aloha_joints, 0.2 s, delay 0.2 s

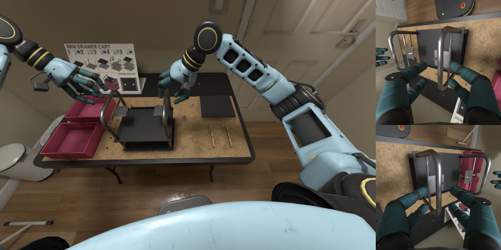R joints 72 32 -55 101 88 -86 -16, 488 -16 289, 10 53 -84, 14 83 54, 40, tips 19 -28 131, 19 28 132, -19 28 131, -19 -28 131. L joints 74 46 -48 74 102 -106 -69, 529 239 297, -8 -52 -85, 16 84 -53, 40, tips 19 28 131, 19 -28 131, -19 -28 131, -19 28 130. Torso joints 652. Base. Camera 125 -13 602, 56 -11 -82, -19 -98 0
[1.297, 0.806, -0.833, 1.296, 1.782, -1.859, -1.205, 0.36, 0.019, 0.028, 0.131, 0.019, -0.028, 0.131, -0.019, -0.028, 0.131, -0.019, 0.028, 0.130, 1.264, 0.554, -0.959, 1.762, 1.534, -1.502, -0.287, 0.36, 0.019, -0.028, 0.131, 0.019, 0.028, 0.132, -0.019, 0.028, 0.131, -0.019, -0.028, 0.131, 0.652, 0.000, 0.000, 0.000]

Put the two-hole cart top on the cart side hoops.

[1.433, 0.795, -0.898, 1.219, 1.833, -1.911, -1.199, 0.36, 0.019, 0.028, 0.131, 0.019, -0.028, 0.131, -0.019, -0.029, 0.131, -0.019, 0.028, 0.130, 1.281, 0.562, -0.943, 1.760, 1.556, -1.525, -0.288, 0.36, 0.019, -0.028, 0.131, 0.019, 0.029, 0.131, -0.019, 0.028, 0.131, -0.019, -0.029, 0.131, 0.651, 0.000, 0.000, 0.000]
